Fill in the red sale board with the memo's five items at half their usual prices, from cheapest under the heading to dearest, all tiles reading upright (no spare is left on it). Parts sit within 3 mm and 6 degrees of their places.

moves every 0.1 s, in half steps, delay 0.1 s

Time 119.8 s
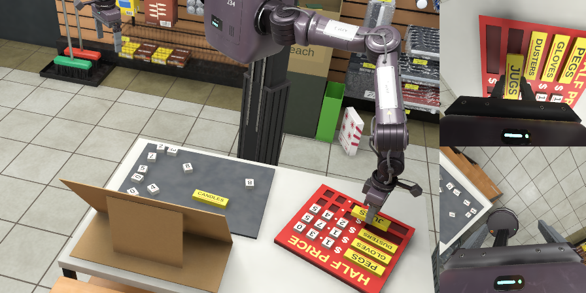C538 R418690621500600500435500576110e430610694 L631756495500600500443500418031e624651561

L540512480499502498500
L522520490499502498500
L509518495
L503514500
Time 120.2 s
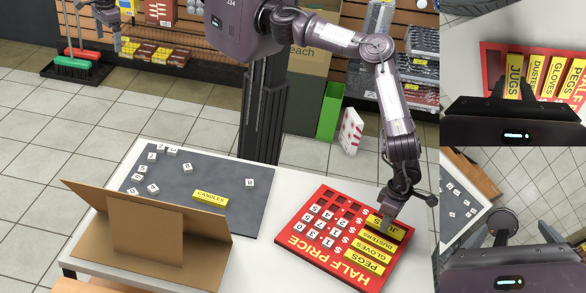C538 R418690621500600500435500576110e430609694 L637760492500600500442500419031e620653556

L501508504
L501502504
hold
hold
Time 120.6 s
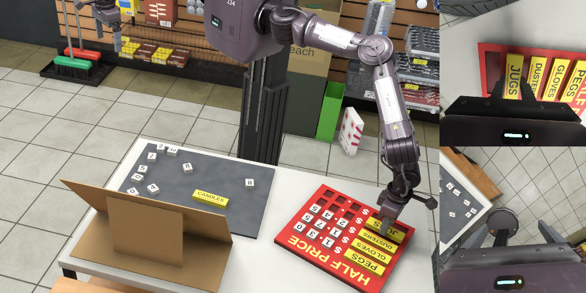C538 R418690621500600500435500576110e430609695 L637762492500600500442500418031e620653555

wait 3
L497496503
hold
hold
L501498504
hold
hold
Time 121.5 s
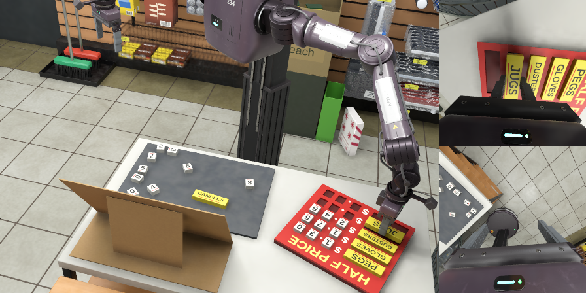C538 R418690621500600500435500576110e430609694 L637761492500600500442500418031e620653555

L501502502
L501506502
L500508503
L500508503
L500506503
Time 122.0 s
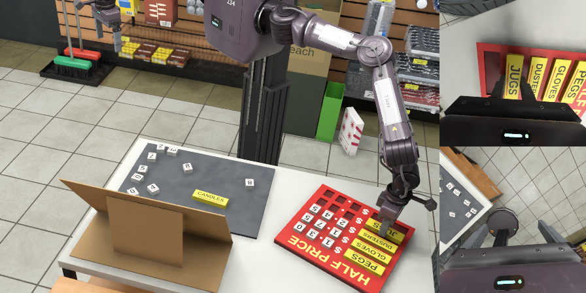C538 R418690621500600500435500576110e430609694 L637763492500600500442500418031e619654555

L500506503
hold
L500500503
hold
